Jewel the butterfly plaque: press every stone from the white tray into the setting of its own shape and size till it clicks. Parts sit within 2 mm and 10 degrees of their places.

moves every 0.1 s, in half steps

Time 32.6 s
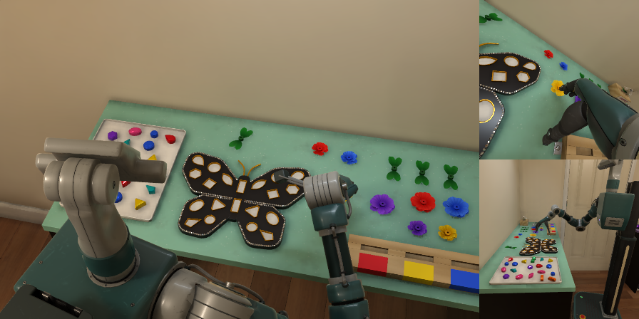C549 R542783454500600499545501589096t515488623i521606624m504606625r487607622l472604602e542771360

R498498498
Rm500498500
Ri498500500m500481499r500489501l500498501
Ri496500500m500456485r500458494l502476507
Ri495500500m502446462r502437467l506446496
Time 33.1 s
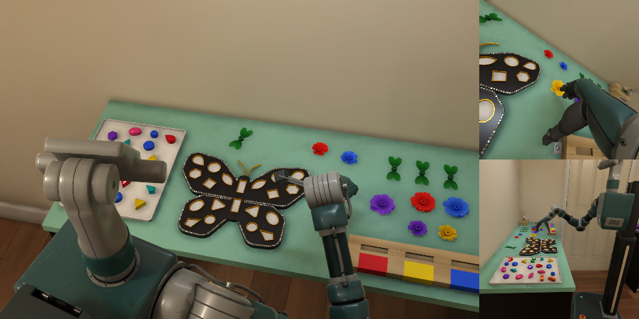C549 R542783454500600499545501589091t515488623i519605624m504582622r487588622l472596606e542771359

Rm502461457r503451448l507440468
Ri498500500m502484471l505464455
Rl501491466
Rm500499494l500501485
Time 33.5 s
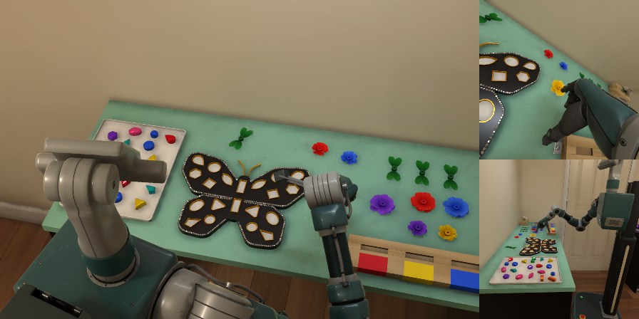C549 R542783454500600499545501589071t515488623i515605624m506544579r490539571l479538565e542771359

Rm500500495r500501495
R498494500l500500497
R498480500e500482500
R498462500e500464500
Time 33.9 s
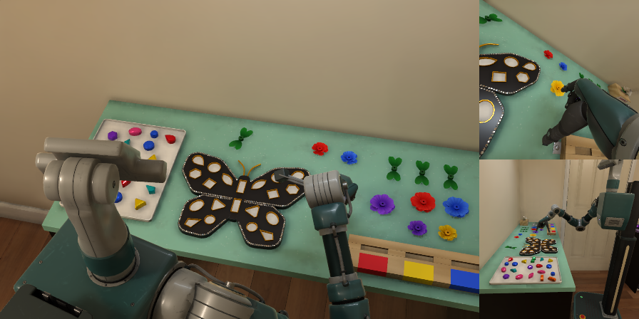C549 R542781454500600499545501589072t515488623i515606624m506544574r490540566l478539560e542770360

R496452499e502454500
R496454499e502456500
R498460500e500460498
R498474500e497468496
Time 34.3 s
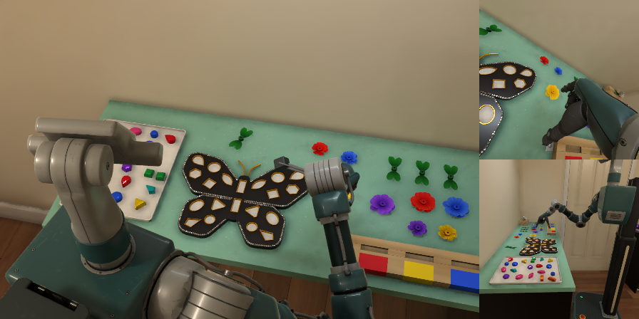C549 R542771454500600499545501589072t515488623i515606624m506544574r490540566l478539559e542760360

R498490498
hold
hold
hold
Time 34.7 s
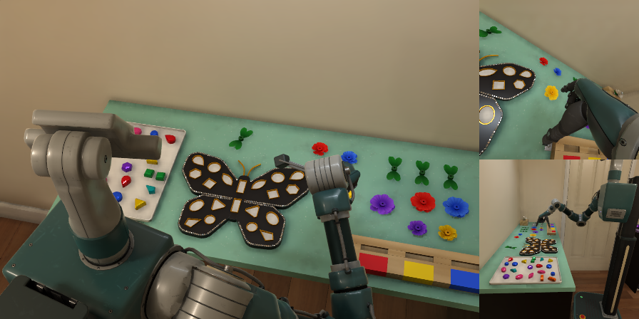C549 R542770454500600499545501589072t515488623i515606624m506544574r490540566l478539559e542759359

hold
B499503500
B497512500
B494525500
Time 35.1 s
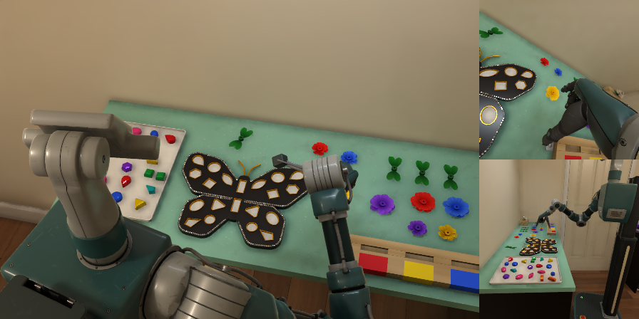C549 R540770455499600499545501589072t515488623i515606624m506544574r490540566l478539559e540758360

B491539500
B489550500
B487557500
B486560500
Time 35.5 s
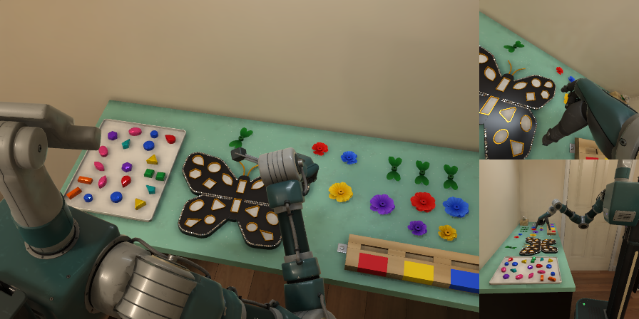C549 R517770460500600499545501589072t515488623i515606624m506544574r490540566l478539559e520759365

B486559500
B487555500
B489548500
B492538500
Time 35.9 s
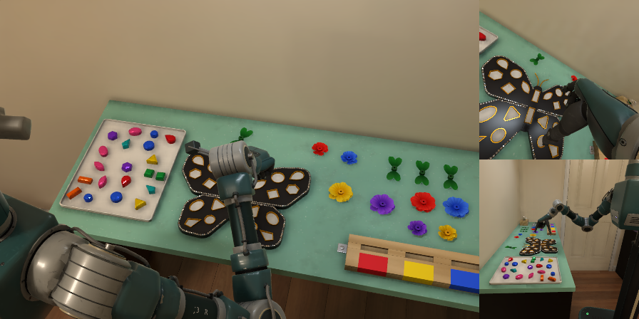C549 R494770466500600499545501589072t515488623i515606624m506544574r490540566l478539559e496758370

B494526500
B497512500
hold
hold
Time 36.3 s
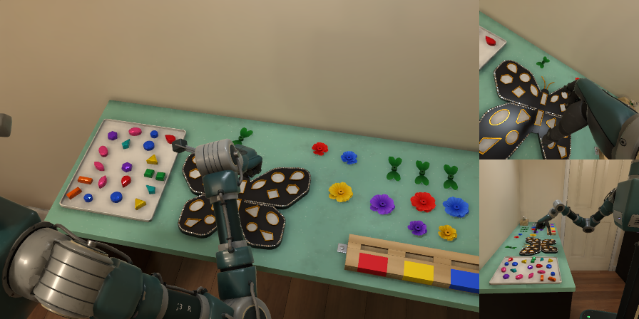C549 R490770467500600499545501589072t515488623i515606624m506544574r490540566l478539559e489758372

hold
hold
hold
hold
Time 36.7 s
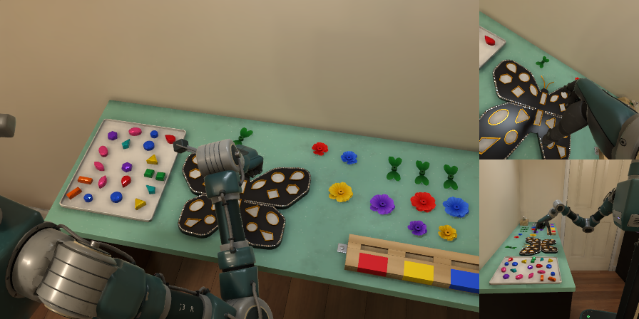C549 R490770467500600499545501589072t515488623i515606624m506544574r490540566l478539559e490758372

hold
hold
R496498501
R483500509500498500500
R459502523500494502500e496500523
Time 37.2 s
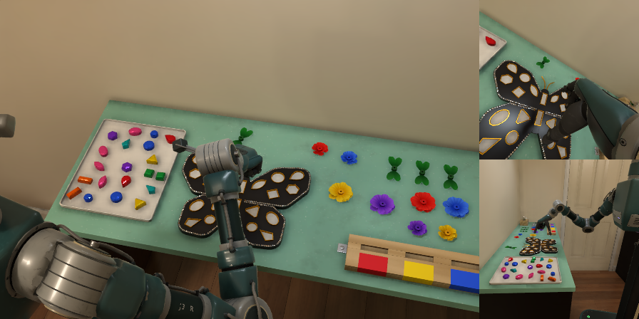C549 R489770467500600499545501589072t515488623i515606624m506544574r490540566l478539559e489759373

R430504543503490504500e495498539
R404504555503484504500e491496554
R383502561502480502500e485494568
R372500559504478499500e484490574
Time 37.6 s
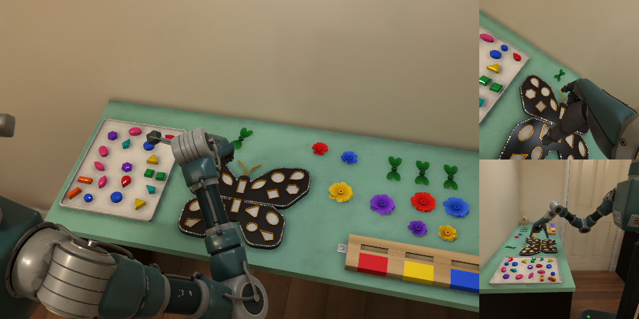C549 R470771479498600500535501594072t515488623i515606624m506544574r490540566l478539559e487758385

R369500553504478497500e484486574
R379498541504480497500e483482568
R398496530503484495500e486482557
R424498519503486495500e489484543
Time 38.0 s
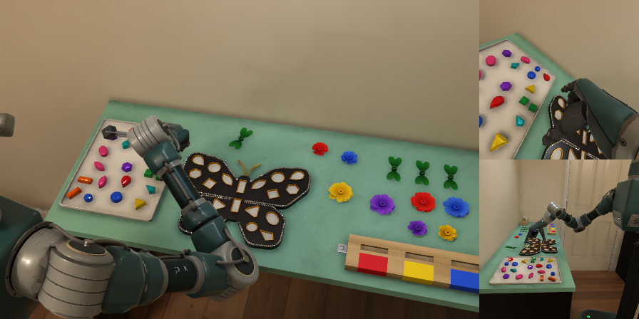C549 R445771488500600502521498598072t515488623i515606624m506544574r490540566l478539559e483755400

R455500510e494490523
R480500503
hold
R498498498500498500500
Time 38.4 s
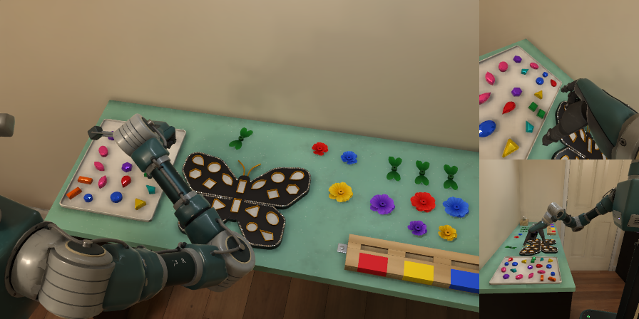C549 R439771490501600503517497598072t515488623i515606624m506544574r490540566l478539559e482753403

hold
R498500498t500502501i500498501
R498516498t500507502i500493502
R498534498t500512501i500488501
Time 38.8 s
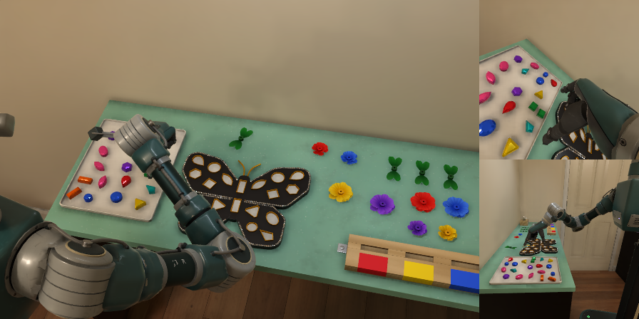C549 R439771490501600503516497599070t515489623i515604624m506544574r490540566l478539559e482754402

R498556500t500513500i500489500
R498570500t500509500i500492499
R498552500500502500500i499491499
R498522498i499488500
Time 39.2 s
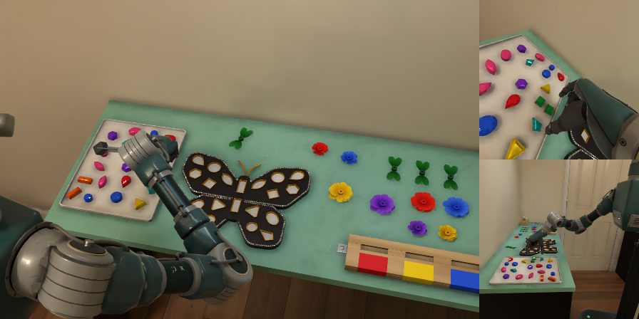C549 R439785490501600503517497599046t515504626i515588625m506544574r490540566l478539559e480758398

R496504501t500502498i500487500
R496504499t500508499i500487500
Rt500510500i500495500
R498502498t500511500i500495500
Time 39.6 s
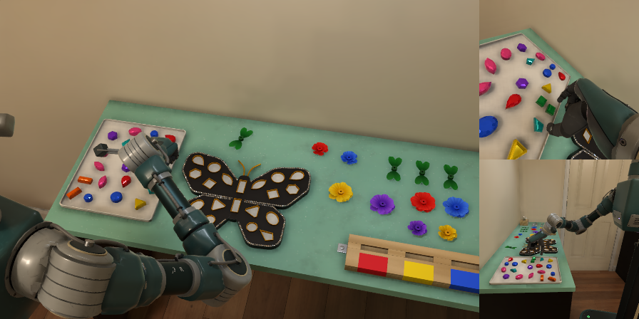C549 R439786490501600503517497598032t515511624i515573625m506543574r490540566l478539559e480758398

Rt500511500
Rt500510500
R498500500t500507499i501490498m500500499r500500499
Rt500499500i500499500m500500501r499500500
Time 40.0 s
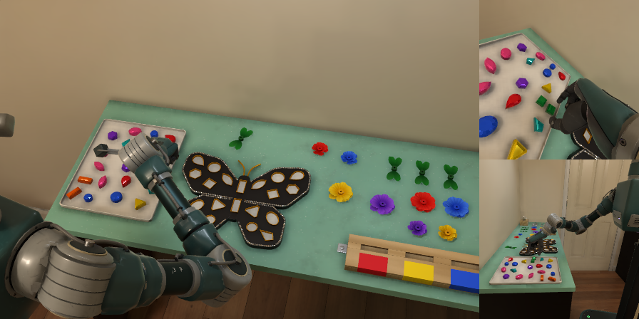C549 R439786490501600503517497598020t515522624i515570625m506543574r490540566l478539559e480758398

Rt500502500i500498500m500500501r499500500
R498502500t501515497i501489497m500500498r500501498l501501498
R500508500t500501500i500502500m500501500r501500500l501500500
R500510500t500497501m500500501
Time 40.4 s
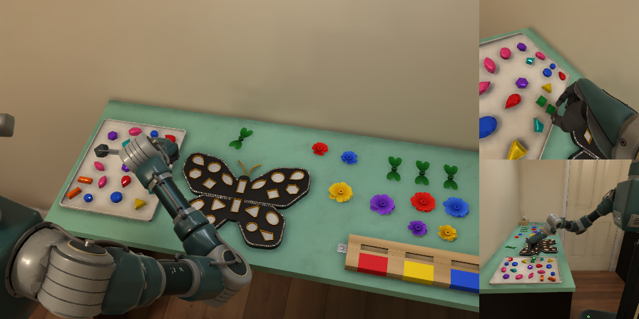C549 R439786490501600503517497598007t515531623i516561623m506543573r490540565l479539558e480759398

R500510500
R498510498
R498510498t500499500
R498510500
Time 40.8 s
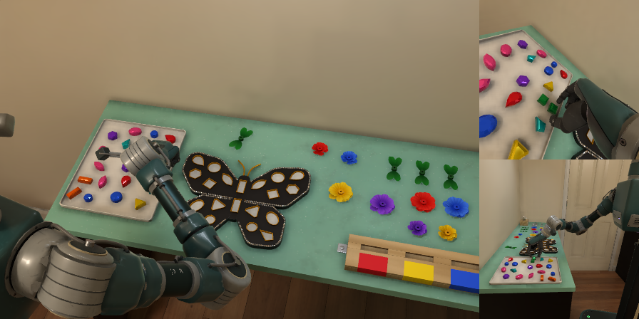C549 R439789490501600503517497598017t515524625i515569625m506543575r491540566l479539559e480759397

R498510500
R498510498
R498510498
R498512498
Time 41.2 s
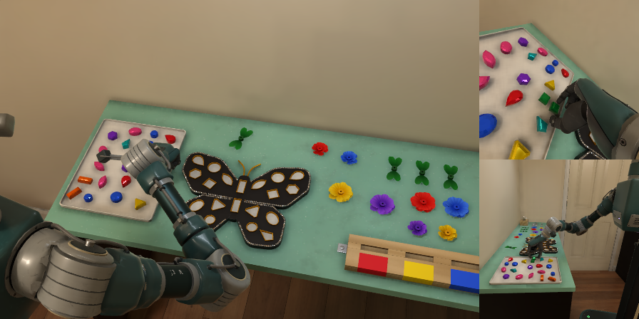C549 R439791490501600503517497598017t515524624i515569625m506543575r491540566l479539559e479760396

R498512498
R498500498
hold
hold
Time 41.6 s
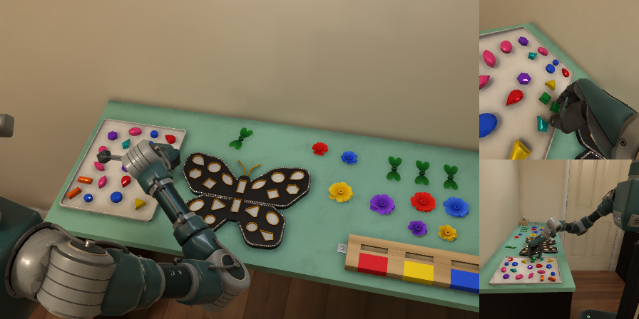C549 R439792490501600503517497598017t515524624i515569625m506543575r491540566l479539559e479760396

hold
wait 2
Rt500503500i499498500
Rt500505500i499497500
Rt500505500i500496500
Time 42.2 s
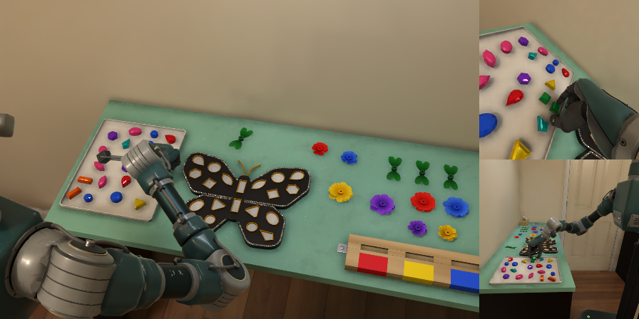C549 R439792490501600503517497598015t515526624i515568625m506543575r491540566l479539559e479760396

Rt500505500i500496500
Rt500505500i500496500
Rt500505500i500496500
Rt500505500i500496500
R498500500t500504499m500500499
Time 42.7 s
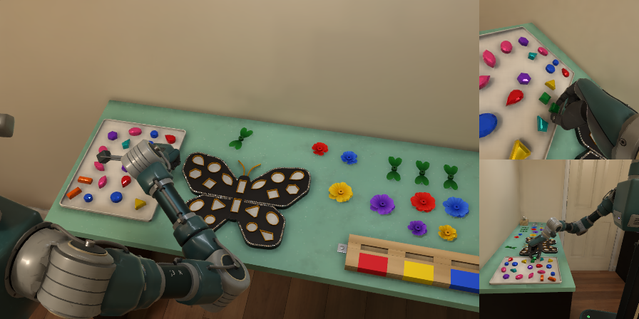C549 R439792490501600503517497598008t515531625i515564626m506543574r491540566l479539559e479760396

Rt500508497i501493498m500500497r499501498l500501498
Rt501512496i502489496r500500497l500500497
Rm500500497r500500497l501500497
Rt502512497i502489497m500500497r500500497l501501497
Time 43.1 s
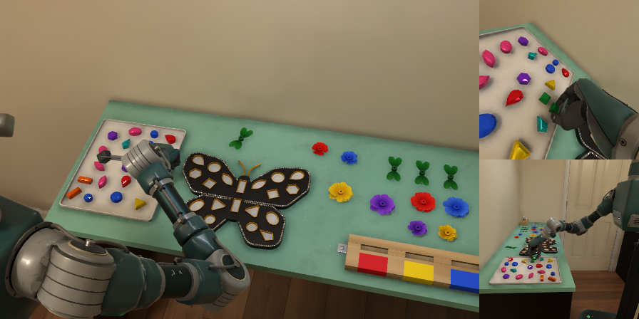C549 R439792490501600503517497598006t515532624i515563625m506543571r490540563l479539557e479760396

Rt501512497m500500497r500500497l501501498
Rm500500497r500500497l500500498
Rm500500497r500500497l500500498
hold
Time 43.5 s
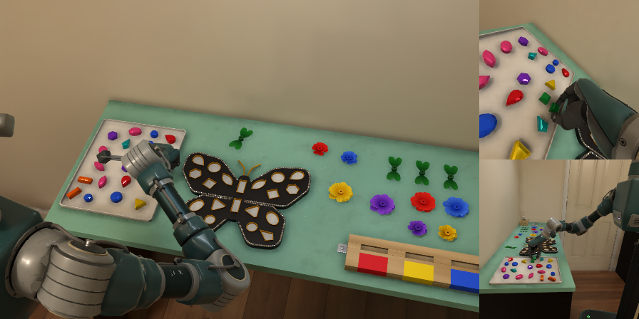C549 R439792490501600503517497598006t515532624i516563625m506544567r491540559l479540553e479760396

Rm500500497r500501498l500501498
hold
R496498499
Rm500501498r499501499l500501499
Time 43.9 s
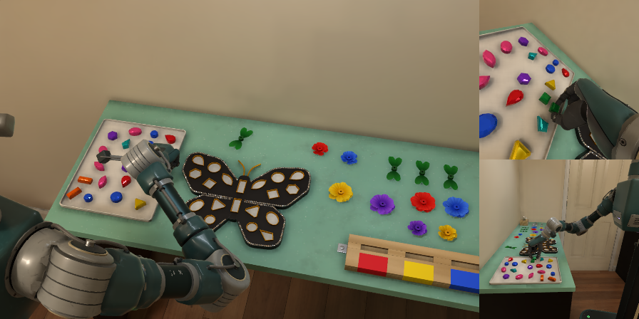C549 R439792490501600503517497598006t515532624i516563625m507544564r491541557l479541552e479760396

hold
hold
R498484498t502511497m500501499r500501499
R502468498
R521460494500494500500
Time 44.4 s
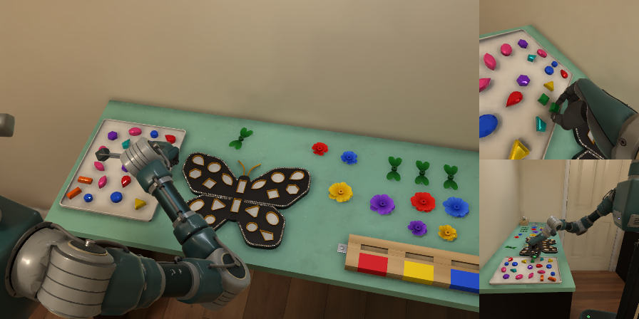C549 R439789490501600503517497598007t515532624i516563625m507545563r490542556l478542551e479759397

R543464488500490500500
R568474482500488500500
R583484477500488500500
R593492476500488500500
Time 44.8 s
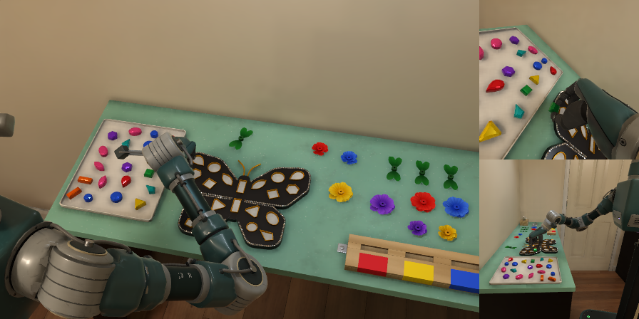C549 R453783487501600503509497600007t516532624i516563625m507545562r490542556l478542551e489754390

R595498475500488500500
R597500475500490500500
R597498475500490500500
R597498475500488500500e538458451
